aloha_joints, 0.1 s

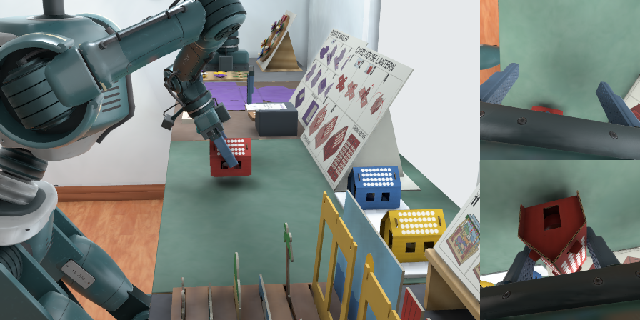R joints 115 -13 -112 106 -101 71 -58, 362 107 61, 50 0 -87, 0 100 0, 64. L joints 87 72 -70 122 99 -105 -38, 359 303 147, -1 0 -100, 100 1 -1, 110. Torso joints 298. Base. Camera 295 -1165 462, 7 95 -31, 100 -7 0
[1.525, 1.251, -1.229, 2.134, 1.731, -1.833, -0.660, 1.00, 2.010, -0.219, -1.955, 1.858, -1.754, 1.246, -1.020, 0.58, 0.298, 0.000, 0.000, 0.000]

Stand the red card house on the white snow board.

[1.526, 1.251, -1.229, 2.134, 1.731, -1.833, -0.659, 1.00, 2.083, -0.118, -1.886, 1.923, -1.685, 1.281, -1.084, 0.57, 0.298, 0.000, 0.000, 0.000]
